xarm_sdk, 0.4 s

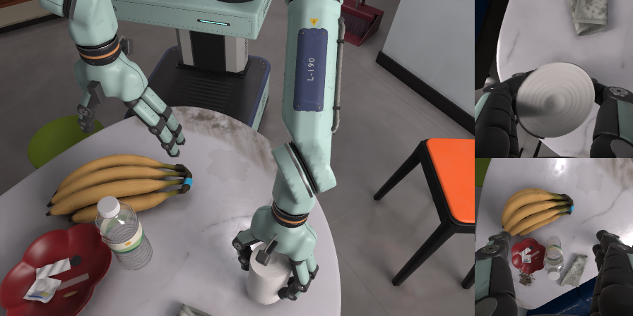R 659 117 729, 0 0 -100, 0 100 0, 152, tips 0 -92 177, 15 90 178, -15 90 178. L 789 423 544, 23 -6 -97, -26 -97 0, 66, tips 0 49 176, 15 -37 179, -15 -43 178. Camera 1045 431 1228, -60 -16 -79, -25 97 -1
right.set_servo_cartesian([659.2, 117.5, 729.0, -180.0, 0.0, 180.0])
right.set_gripper_position(850)
right.move_thumb(0.0, -91.8, 176.7)
right.move_index(15.2, 90.1, 178.2)
right.move_middle(-15.2, 90.1, 178.2)
left.set_servo_cartesian([788.7, 423.4, 544.0, 179.8, -13.8, -15.0])
left.set_gripper_position(369)
left.move_thumb(0.0, 48.8, 176.3)
left.move_index(15.2, -36.8, 178.7)
left.move_middle(-15.2, -42.9, 178.2)

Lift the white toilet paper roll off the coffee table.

right.set_servo_cartesian([659.1, 117.6, 729.1, -180.0, 0.0, 180.0])
left.set_servo_cartesian([789.0, 423.2, 539.0, 180.0, -14.0, -15.1])
left.set_gripper_position(284)
left.move_thumb(0.0, 43.0, 175.7)
left.move_index(15.2, -33.1, 178.1)
left.move_middle(-15.2, -38.2, 177.7)
